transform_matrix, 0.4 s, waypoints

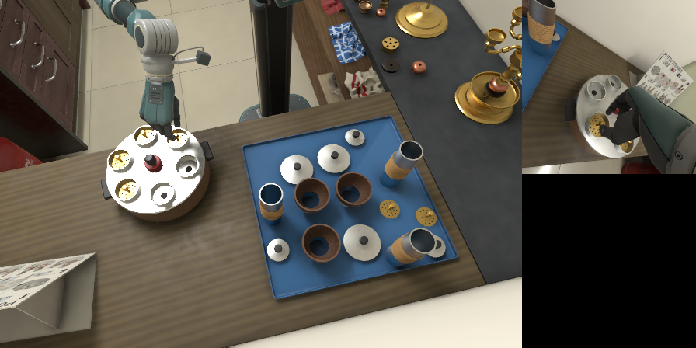R 323 -443 150, -3 -3 -100, 86 -51 -1, 12, tips 15 28 124, 15 66 125, 7 45 66, -10 40 59, -22 40 52. Base. Camera 825 -373 811, -41 12 -90, 37 93 -5
matrix: 0.508 0.861 -0.028 0.323 0.861 -0.508 -0.027 -0.443 -0.038 -0.010 -0.999 0.150; gripper: 0.012; thumb: 0.015 0.028 0.124; index: 0.015 0.066 0.125; middle: 0.007 0.045 0.066; ring: -0.010 0.040 0.059; little: -0.022 0.040 0.052
base: 0.000 0.000 0.000

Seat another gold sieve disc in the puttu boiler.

matrix: 0.393 0.919 -0.023 0.418 0.919 -0.394 -0.021 -0.343 -0.029 -0.013 -1.000 0.164; thumb: 0.015 0.027 0.124; index: 0.015 0.067 0.125; middle: 0.006 0.044 0.074; ring: -0.010 0.040 0.064; little: -0.021 0.040 0.059
